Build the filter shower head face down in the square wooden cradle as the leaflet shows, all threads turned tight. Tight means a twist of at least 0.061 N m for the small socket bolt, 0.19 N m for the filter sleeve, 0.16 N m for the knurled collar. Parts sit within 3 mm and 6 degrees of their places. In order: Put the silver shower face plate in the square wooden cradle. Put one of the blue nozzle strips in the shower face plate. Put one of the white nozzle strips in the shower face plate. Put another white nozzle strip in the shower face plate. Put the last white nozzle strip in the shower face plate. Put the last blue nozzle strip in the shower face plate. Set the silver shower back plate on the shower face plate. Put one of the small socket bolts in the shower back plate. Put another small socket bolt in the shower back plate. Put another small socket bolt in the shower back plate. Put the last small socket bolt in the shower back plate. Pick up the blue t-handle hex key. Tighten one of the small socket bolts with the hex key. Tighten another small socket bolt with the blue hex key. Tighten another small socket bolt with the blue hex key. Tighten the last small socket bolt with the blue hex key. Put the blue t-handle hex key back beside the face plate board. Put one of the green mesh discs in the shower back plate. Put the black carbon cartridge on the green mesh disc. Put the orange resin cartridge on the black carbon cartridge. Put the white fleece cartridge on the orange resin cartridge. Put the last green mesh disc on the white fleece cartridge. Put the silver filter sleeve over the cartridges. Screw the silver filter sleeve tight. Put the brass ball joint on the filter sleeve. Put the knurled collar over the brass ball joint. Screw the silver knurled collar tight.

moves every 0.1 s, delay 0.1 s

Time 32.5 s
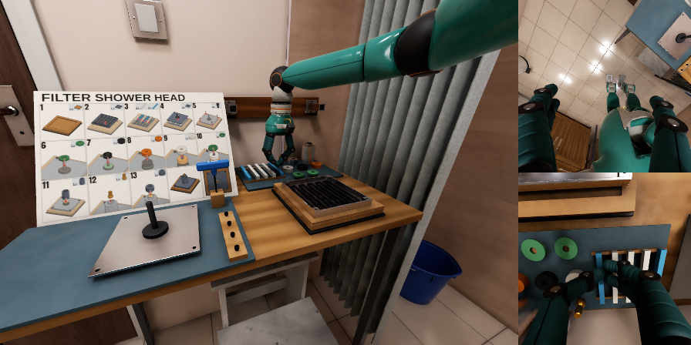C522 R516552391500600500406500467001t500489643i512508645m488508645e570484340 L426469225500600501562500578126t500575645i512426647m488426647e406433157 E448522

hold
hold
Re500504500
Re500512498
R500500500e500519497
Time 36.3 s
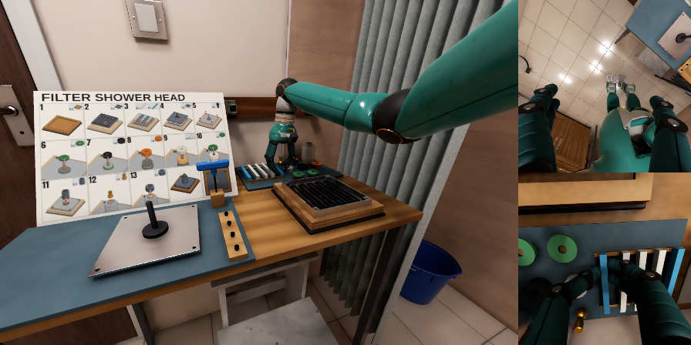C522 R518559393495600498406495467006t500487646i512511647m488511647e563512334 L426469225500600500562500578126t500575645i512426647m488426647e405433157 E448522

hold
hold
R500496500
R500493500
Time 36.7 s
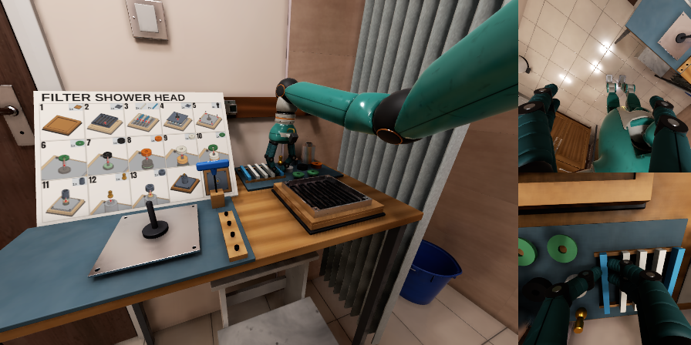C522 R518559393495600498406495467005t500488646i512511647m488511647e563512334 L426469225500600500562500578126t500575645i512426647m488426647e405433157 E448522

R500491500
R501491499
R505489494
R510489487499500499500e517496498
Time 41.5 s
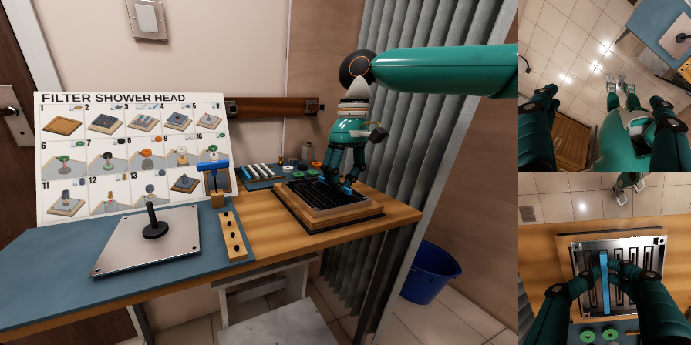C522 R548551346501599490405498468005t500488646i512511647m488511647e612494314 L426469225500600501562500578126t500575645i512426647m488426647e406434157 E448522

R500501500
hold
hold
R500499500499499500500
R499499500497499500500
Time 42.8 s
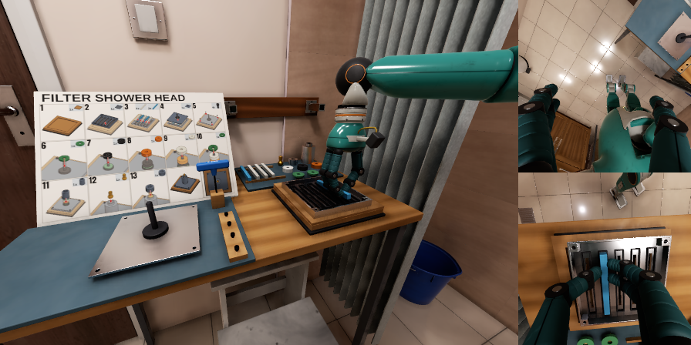C522 R548553346501599487406497467005t500488646i512511647m488511647e611495315 L426469225500600500562500578126t500575645i512426647m488426647e406434157 E448522

hold
hold
hold
Rt500504499i500497499m500497499
Rt500501500i500499500m500499500
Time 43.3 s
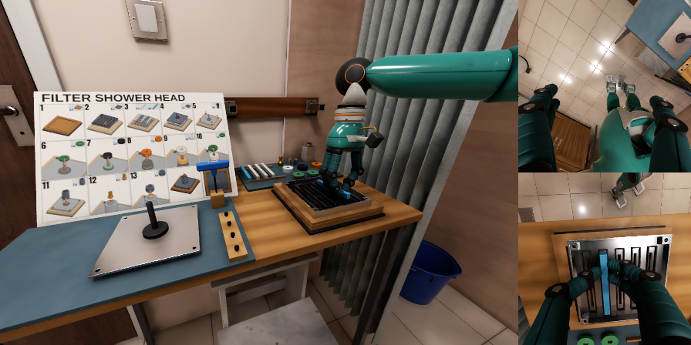C522 R548553346501599487406497467005t500488646i512511647m488511647e611495315 L426469225500600500562500578126t500575645i512426647m488426647e406434157 E448522

Rt500499500i500502500m500502500
Rt500497500i500503500m500503500
Rt500496500i500504500m500504500
hold
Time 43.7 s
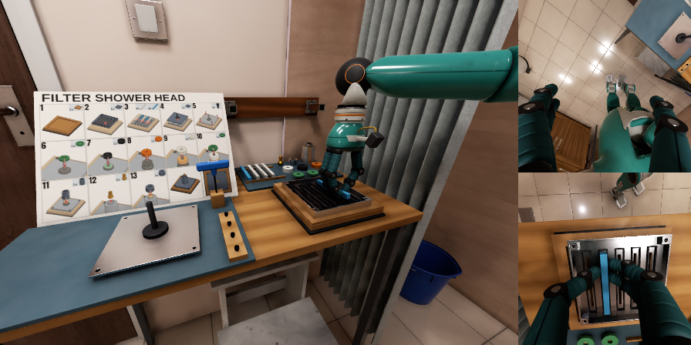C522 R548553346501599487406497467010t500485646i512513647m488513647e611495315 L426469225500600500562500578126t500575645i512426647m488426647e406434157 E448522

Rt500499500i500502500
Rt500500499i500501499
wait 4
R498495502t500502500i500499500m500497499
R495490505t500505498i500496499m500494498
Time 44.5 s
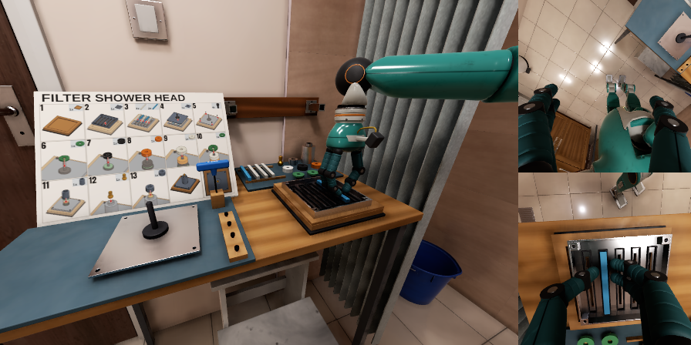C522 R548553346501599487406497467015t500483645i512516646m488516647e611495315 L426469225500600500562500578126t500575645i512426647m488426647e406434157 E448522

R488492513501500500500t500501500i500499500m500498499
R480498522502500500500m500501500
R472501531503500500500
R467502536503500500500
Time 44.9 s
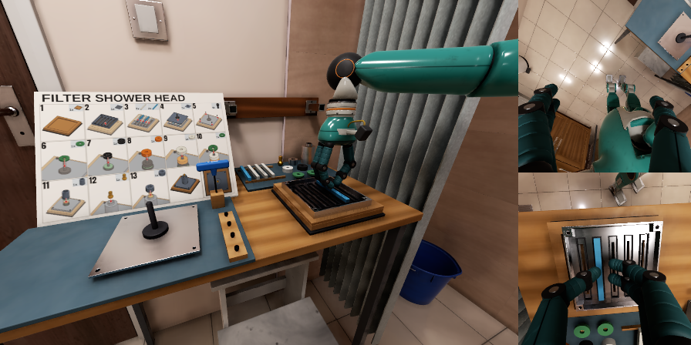C522 R543551352501599489406497467010t500486645i512514646m488513646e606493320 L426469225500600501562500578126t500575645i512426647m488426647e406434157 E448522

R464501539503500500500
R464501540504499501500
R464501540505499501500
R464502539505500501500
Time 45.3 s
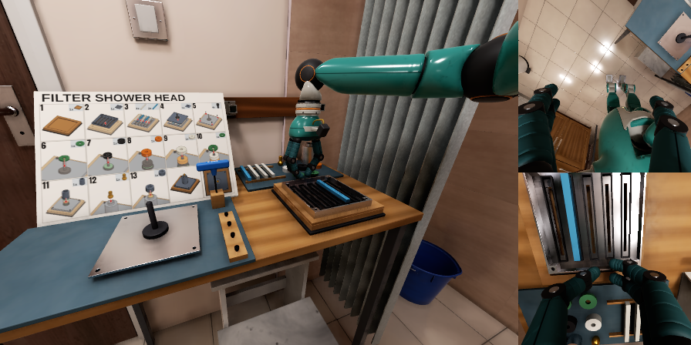C522 R529551368501600493406499467011t500485645i512514646m488514646e590495331 L426469225500600500562500578126t500575645i512426647m488426647e406433157 E448522

R466502536504500501500
R470502532503500501500
R476501526503500500500
R483501518503500500500
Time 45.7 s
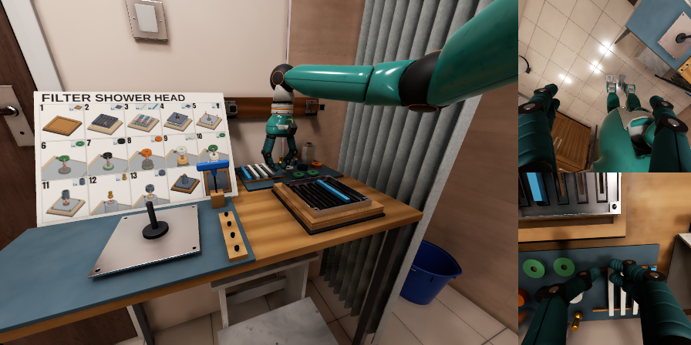C522 R515552384500600497406500467011t500485645i512514646m488514646e571498337 L426469225500600500562500578126t500575645i512426647m488426647e406434157 E448522

R491501509
hold
hold
hold
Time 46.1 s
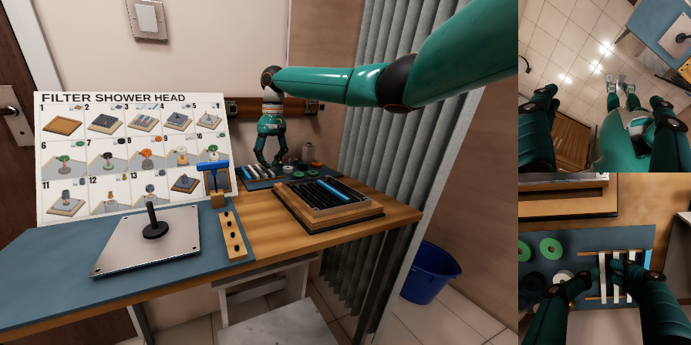C522 R510552389501600500406501467011t500485645i512514646m488514646e564499339 L426469225500600500562500578126t500575645i512426647m488426647e406434157 E448522

R503504500
R505508499500501501500
R505508499500502501500
R504506500
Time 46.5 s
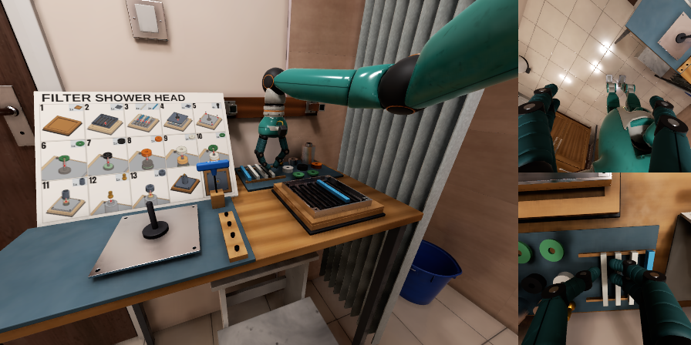C522 R511554389500600500406500467011t500485645i512514646m488514646e565500338 L426469225500600500562500578126t500575645i512426647m488426647e406434157 E448522

R503505500
R501504500
R500504500
R501504500
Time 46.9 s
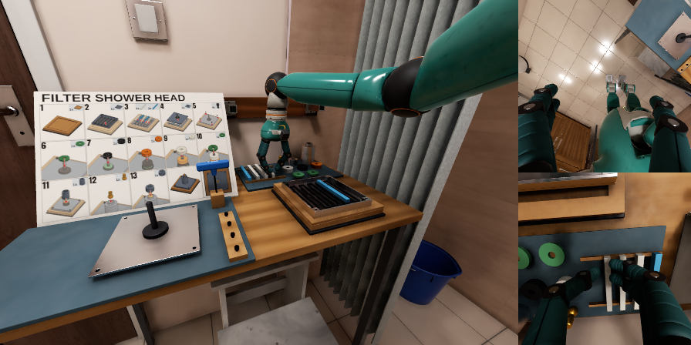C522 R513556389500600500405500468011t500485645i512514646m488514646e566500338 L426469225500600501562500578126t500575645i512426647m488426647e406434157 E448522

hold
hold
Rt500503500i500496500m500497500
Rt500504500m500496500
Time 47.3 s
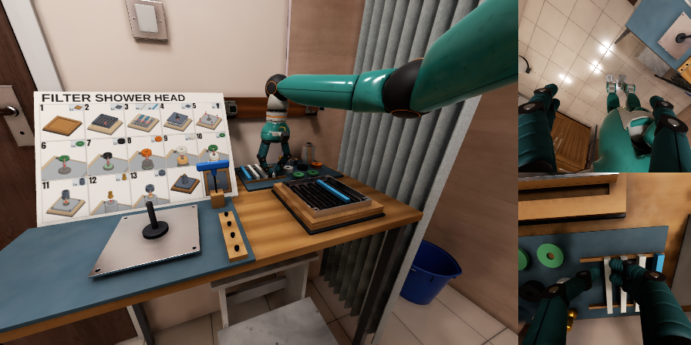C522 R513557389500600500405500468011t500485645i512514646m488514646e567501337 L426469225500600501562500578126t500575645i512426647m488426647e406434157 E448522

Rt500504500i500495500m500496500
Rt500504500i500495500m500496500
Rt500504500i500495500m500496500
Rt500504500i500495500m500496500
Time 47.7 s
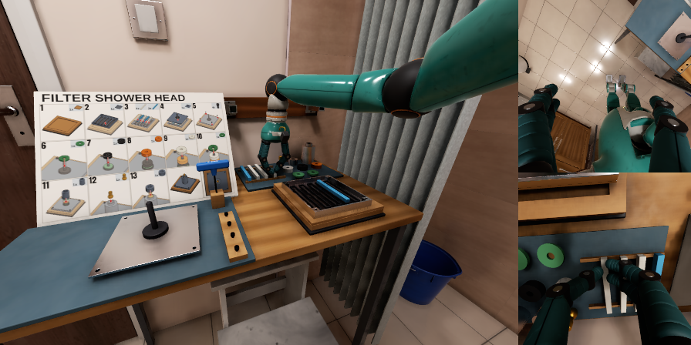C522 R513557389500600500405500468001t500490645i512509647m488509646e567501337 L426469225500600501562500578126t500575645i512426647m488426647e406434157 E448522

Rt500504500m500496500
Rt500501499i500499499m500499499
Rt500504498i500497498m500498498
Rt500506497i500495498m500495498
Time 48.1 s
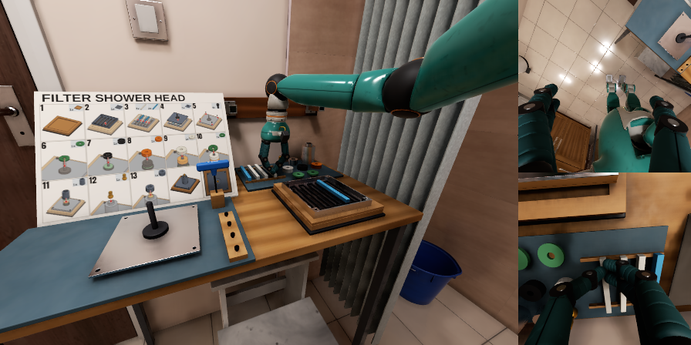C522 R513557389500600500405500468000t500493645i512505646m488507646e567501337 L426469225500600501562500578126t500575645i512426647m488426647e406434157 E448522

hold
R500499500t500504499i500496499m500497500
R501492499t500483506i500517505m500518505
R503483496t500445505i500558502m500555502
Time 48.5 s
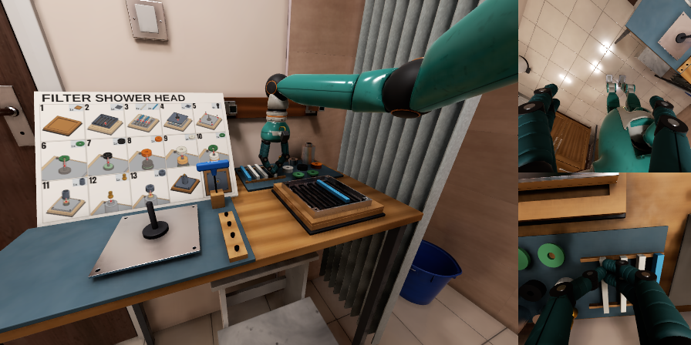C522 R513557389500600500405500468000t500494645i512505646m488505646e567501337 L426469225500600500562500578126t500575645i512426647m488426647e406434157 E448522

R512482484t500420491i500575493m500581489
R522486471i500567484
R528490462t500462484m500539485
R530492459t500484491i500519490
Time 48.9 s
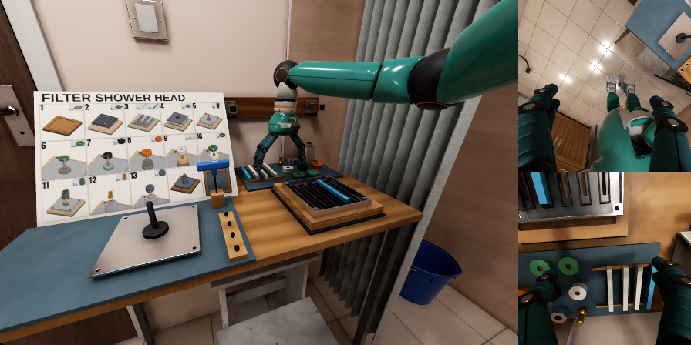C522 R519550380500600501405500468126t500418640i512580642m488582640e576497336 L426469225500600501562500578126t500575645i512426647m488426647e406434157 E448522

R531494457499499500500e547486480
R531495457t500497498i500503498e543487478
R529495460t500497498m500501499e537490478
R526495466t500500499
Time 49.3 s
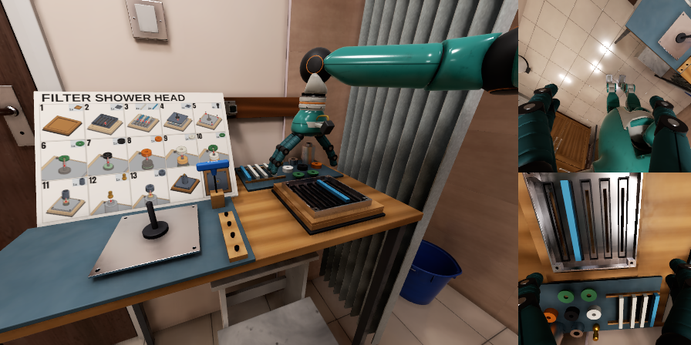C522 R532547362500600501406500467126t500407634i512592635m488591635e596491328 L426469225500600501562499578126t500575645i512426647m488426647e406434157 E448522

R521498473
R514498481
R507499490
hold
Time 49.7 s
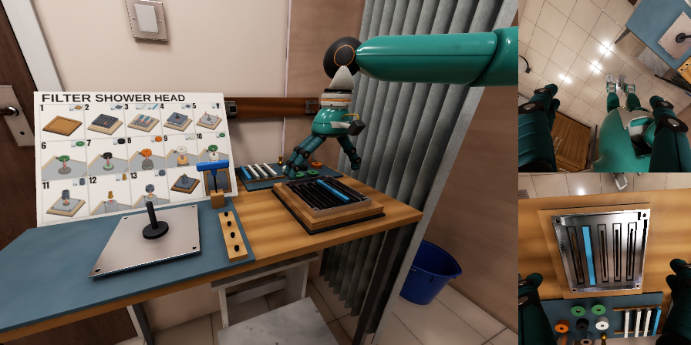C522 R539546352499600500406499467126t500407633i512592635m488592635e607490320 L426469225500600501562500578126t500575645i512426647m488426647e406434157 E448522

R500500500
R500500500
R500501500
R500509499500499500500
R500517499
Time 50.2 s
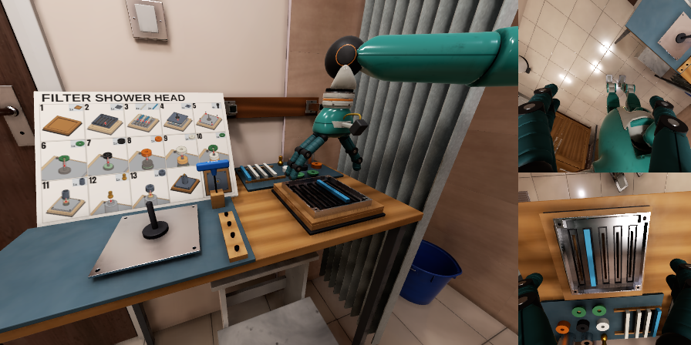C522 R540546351500600500406500467126t500407633i512592635m488592635e607490320 L426469225500600501562500578126t500575645i512426647m488426647e406434157 E448522

R500519499
R500517500501500499500
R500514500
R500512500500500500500
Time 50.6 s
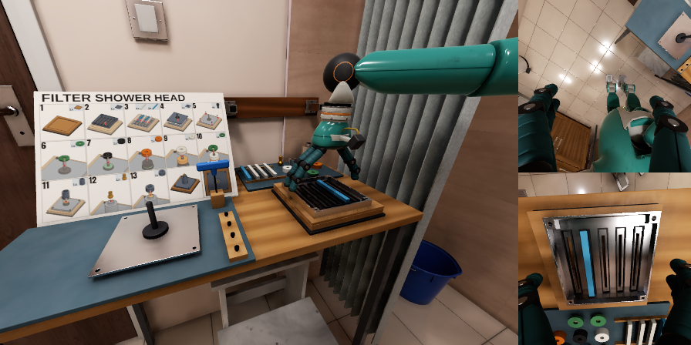C522 R540553351500600500406500466126t500407633i512592635m488592635e607493319 L426469225500600500562500578126t500575645i512426647m488426647e406434157 E448522

R500508499
hold
hold
Rt500502502i500496502m500496503
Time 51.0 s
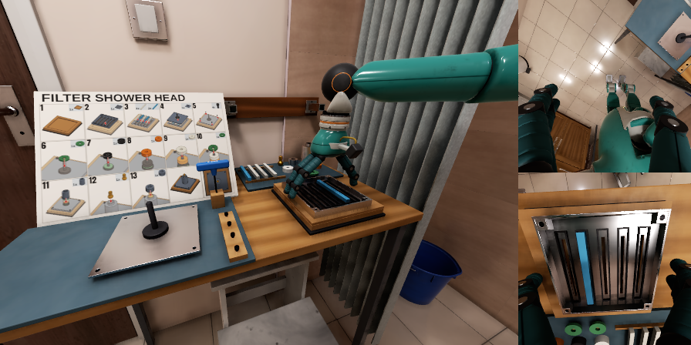C522 R540557351500600500406500466126t500407633i512592635m488592635e607494319 L426469225500600501562500578126t500575645i512426647m488426647e406434157 E448522

Rt500510508i500489508m500488509
Ri500488508m500489508
Rt500511507i500490507m500493505
Rt500505503i500497502m500496502
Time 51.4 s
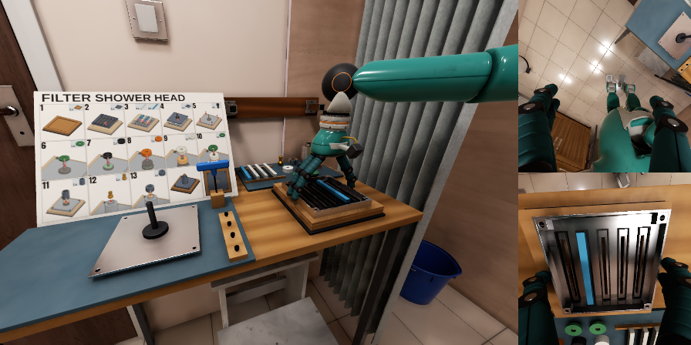C522 R540557351500600500406500466126t500416640i512583641m488583642e607494319 L426469225500600500562500578126t500575645i512426647m488426647e406434157 E448522

Rt500508503i500494502m500492503
Rt500514506i500489504m500487505
Rt500515506i500488505m500487505
Rt500516506i500487505m500486505
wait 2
R501498501
R501496503501500500500
R501496505502500499500
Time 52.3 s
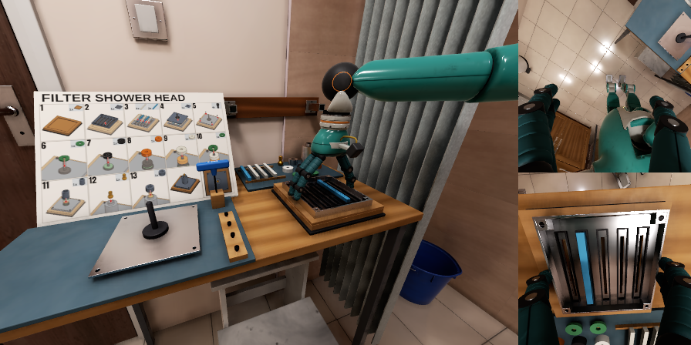C522 R540556351500600500406500466126t500418641i512581642m488581642e607494319 L426469225500600500562500578126t500575645i512426647m488426647e406434157 E448522

R501497505502500499500
R502499506502500499500
R502499506502500499500
R502500504502500499500
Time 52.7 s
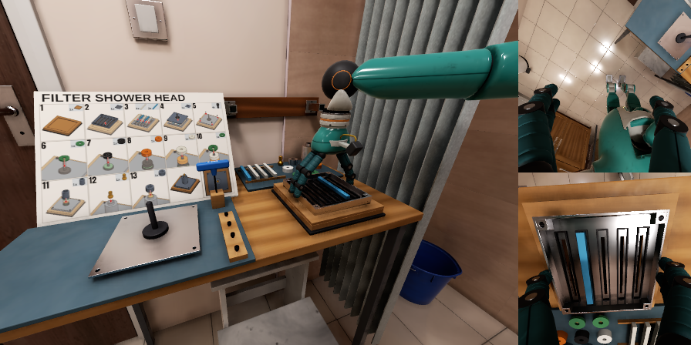C522 R541556354502600503406503466126t500418641i512581642m488581642e607493319 L426469225500600501562500578126t500575645i512426647m488426647e406434157 E448522

R500501501
R499501498
R499501497
hold
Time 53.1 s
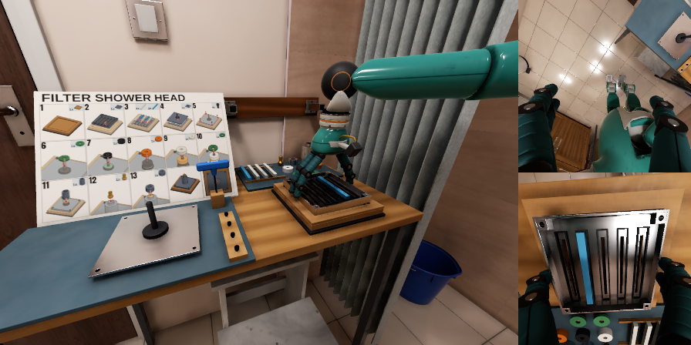C522 R541556354502600505406504466126t500418641i512581642m488581642e607493319 L426469225500600500562500578126t500575645i512426647m488426647e406434157 E448522

R500501499499500500500
R500501500499500501500
R500502501499500501500
R500502501498500501500
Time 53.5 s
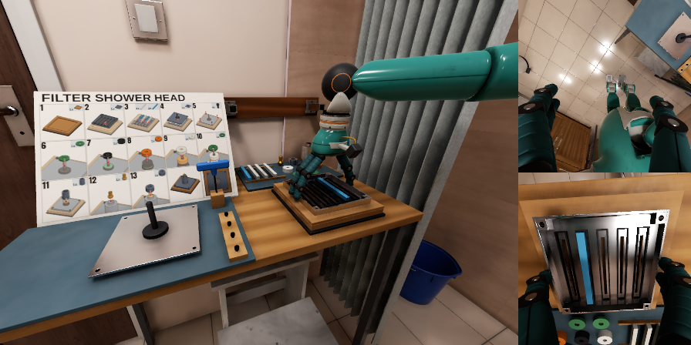C522 R541557353502600504406503466126t500418641i512581642m488581642e607493319 L426469225500600500562500578126t500575645i512426647m488426647e406434157 E448522

R500502500498500501500
R500502501498500501500
hold
R500500500
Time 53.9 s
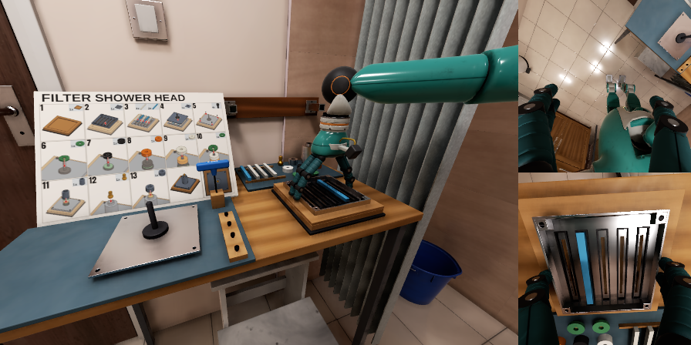C522 R541558354500600501406500466126t500418641i512581642m488581642e607494319 L426469225500600500562500578126t500575645i512426647m488426647e406434157 E448522

R500500500
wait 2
R500500500t500507503i500494503m500493503
Rt500501500i500500501m500500501
Rt500499499i500502499m500502499
Rt500497498i500502498m500502498
Rt500496498i500503497m500503497
Rt500494496i500506496m500506496
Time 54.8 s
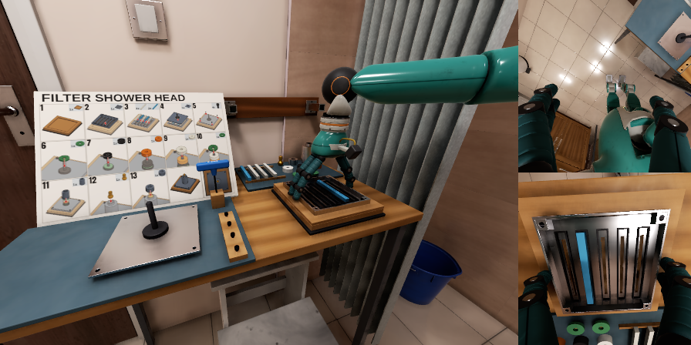C522 R541558354500600501406500466126t500416640i512583641m488583641e607494319 L426469225500600500562500578126t500575645i512426647m488426647e406434157 E448522

Rt500495496
hold
Rt500498499
Ri500501499m500501499
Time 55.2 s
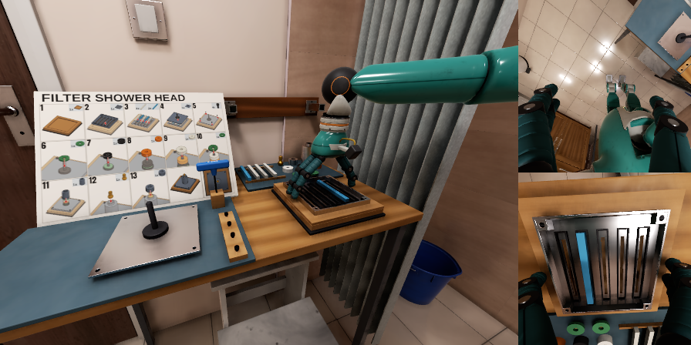C522 R541558354500600501406500466126t500410636i512588638m488588638e607494319 L426469225500600500562500578126t500575645i512426647m488426647e406434157 E448522

hold
hold
R500490500
R499480502t500505503i500496503m500496503
R491479513t500513508i500488508m500488508
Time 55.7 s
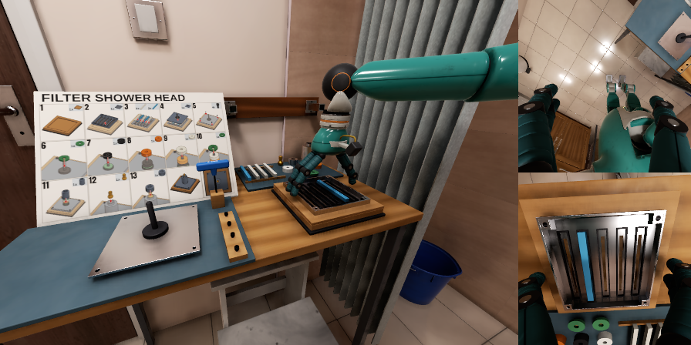C522 R541555354500600501406500466126t500410636i512589637m488589637e607494319 L426469225500600500562500578126t500575645i512426647m488426647e406434157 E448522

R481485525499499500500t500512508i500488508
R472494536t500510507i500488507m500488507
R467502542500499500500t500509504i500487504m500488504
R465506545t500509502i500487502m500488502
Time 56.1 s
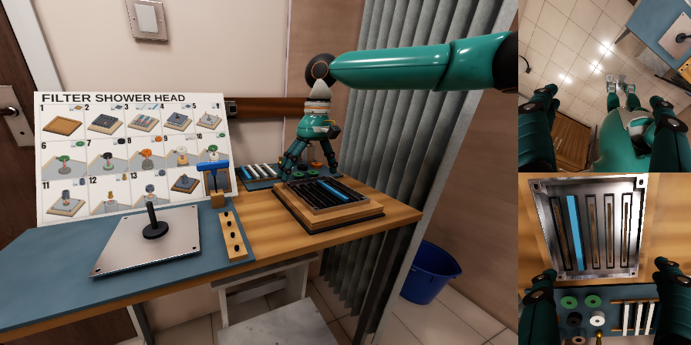C522 R532550366500600500406500465126t500423645i512576646m488576645e598491327 L426469225500600500562500578126t500575645i512426647m488426647e406434157 E448522

R466507544501499500500t500508500i500488500m500488500
R468507541501499500500i500489500m500489500
R470507538t500506500i500489500m500489500
R477506529501499500500t500509500i500489500m500488500
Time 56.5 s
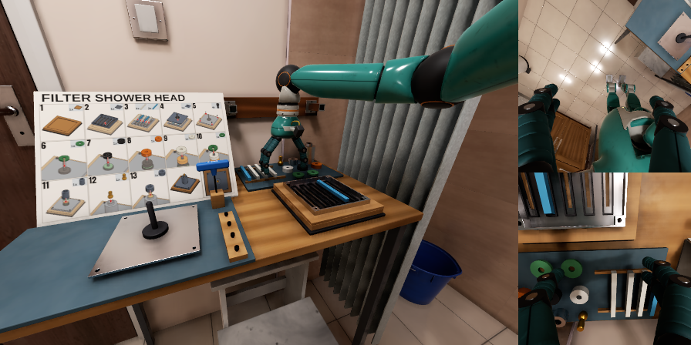C522 R518553384501600499407500464110t500432646i512560647m488560647e577497336 L426469225500600500562500578126t500575645i512426647m488426647e406434157 E448522

R483504520t500510500i500489500m500488500
R491502511t500509500i500489500m500488500
Rt500508500i500489500m500488500
Rt500508500i500489500m500488500
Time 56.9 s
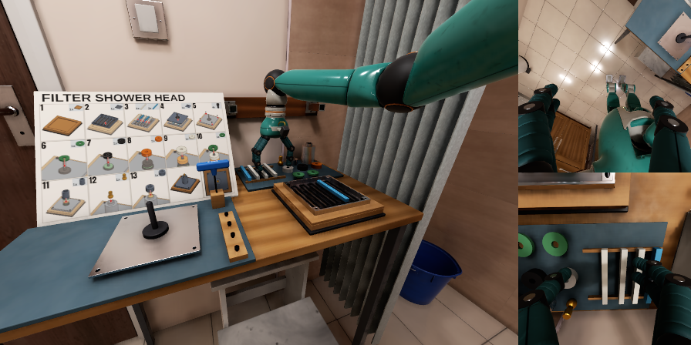C522 R512554392501600500407501464085t500444646i512546647m488546647e564498339 L426469225500600500562500578126t500575645i512426647m488426647e406434157 E448522

Rt500509500i500488500m500488500
Rt500510500i500488500m500488500
Rt500510500i500488500m500488500
Rt500509500i500487500m500488500
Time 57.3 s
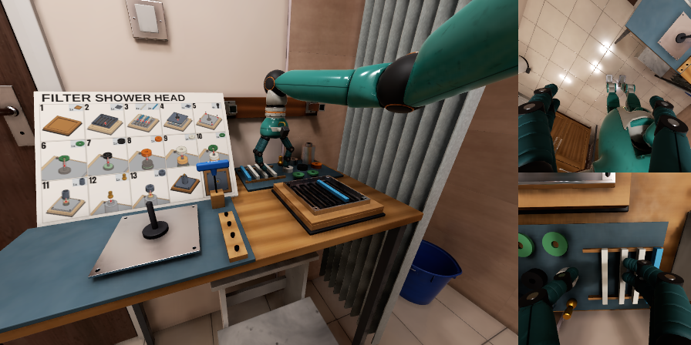C522 R512555392501600500407501464060t500455646i512532647m488532647e564499339 L426469225500600500562500578126t500575645i512426647m488426647e406434157 E448522

Rt500511500i500487500m500488500
Rt500512500i500487500m500488500
Rt500512500i500494500m500494500
Rt500513500i500495500m500495500
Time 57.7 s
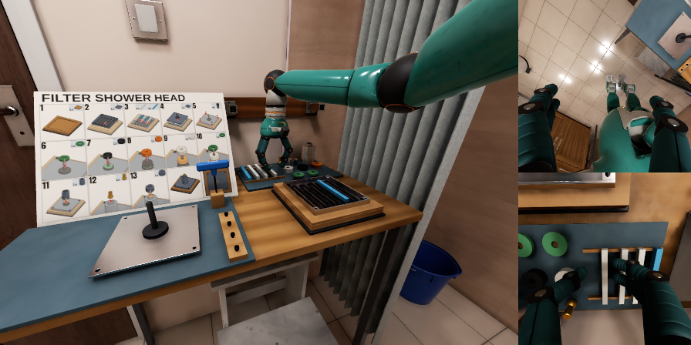C522 R512555391501600500407501464032t500468646i512517647m488518647e564499339 L426469225500600500562500578126t500575645i512426647m488426647e406434157 E448522

Rt500513500
Rt500503499i500497499m500497499
Rt500506497i500494498m500494498
Rt500503500i500499500m500499500
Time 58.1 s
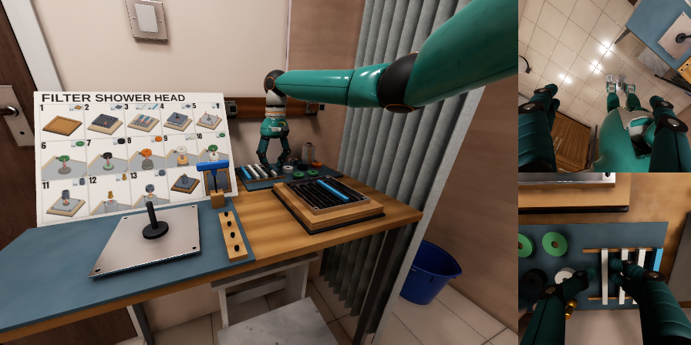C522 R512555391501600500407501464017t500479646i512514647m488514646e564499339 L426469225500600500562500578126t500575645i512426647m488426647e406434157 E448522

Rt500508499i500496499m500497499
Rt500511496i500493497m500493497
Rt500501500i500502500m500502500
Rm500504502
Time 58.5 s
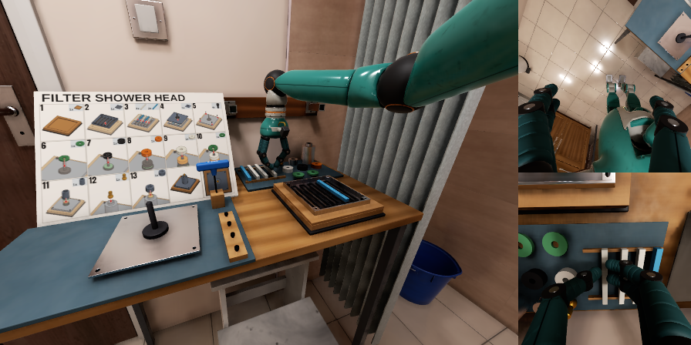C522 R512555391501600500407501464002t500489643i512508645m488508644e564499339 L426469225500600501562500578126t500575645i512426647m488426647e406434157 E448522

R501502500t500496503i500506502
R502506501500502501500
R502509501500504501500m500501500
R502508500
